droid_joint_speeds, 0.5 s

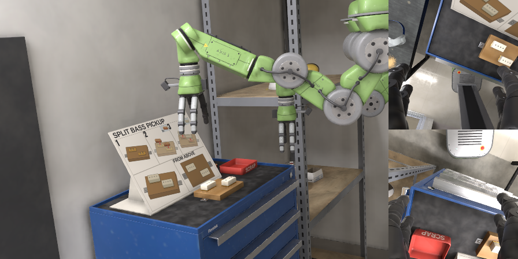R joints -6 -60 96 82 106 164 22, 345 -169 1084, 0 0 -100, 0 100 0, 126, tips 18 -74 147, 18 74 147, -18 74 147, -18 -74 147. L joints 3 33 84 1 72 -162 160, 591 220 1246, 0 0 -100, 0 -100 0, 126, tips 18 74 147, 18 -74 147, -18 -74 147, -18 74 147. Torso joints 835. Base. Camera 227 1499 1484, 27 -94 -19, -96 -26 -9

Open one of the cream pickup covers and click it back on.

[0.01, -0.03, 0.00, 0.03, 0.00, 0.00, -0.01, 0.00, 0.000, 0.000, 0.000, 0.000, 0.000, 0.000, 0.000, 0.000, 0.000, 0.000, 0.000, 0.000, -0.01, -0.02, 0.05, -0.02, 0.01, -0.01, 0.01, 0.00, 0.000, 0.000, 0.000, 0.000, 0.000, 0.000, 0.000, 0.000, 0.000, 0.000, 0.000, 0.000, 0.000, 0.001, 0.000, 0.000]
